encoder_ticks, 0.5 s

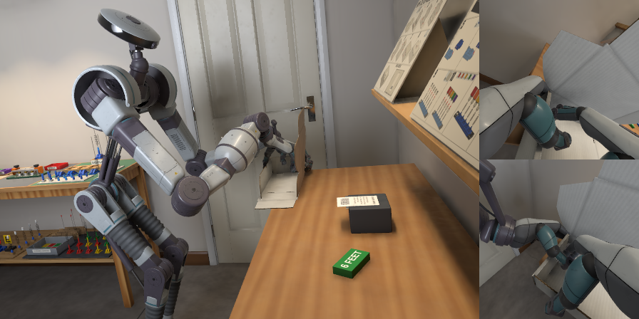R joints 64 14 -53 109 30 -87 58, 620 172 47, -23 28 -93, 96 22 -17, 99, tips 21 -2 153, 29 117 154, 6 118 155. L joints 32 27 -3 109 65 -60 52, 691 164 58, 4 -93 -38, -94 -16 29, 80, tips 22 -12 153, 30 -111 155, 6 -114 154. Torso joints 449. Base. Camera 872 -1488 495, -24 94 -23, 97 22 -13
2774,2202,1444,3285,2393,1058,2706,99,21,-2,153,29,117,154,6,118,155,2413,2357,2011,3284,2791,1367,2638,80,22,-12,153,30,-111,155,6,-114,154,449,0,0,2048

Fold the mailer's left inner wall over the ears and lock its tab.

2777,2200,1445,3280,2400,1063,2698,97,21,1,154,31,119,154,6,119,155,2412,2357,2006,3286,2787,1365,2638,77,22,-13,153,30,-109,155,6,-111,154,449,0,0,2048
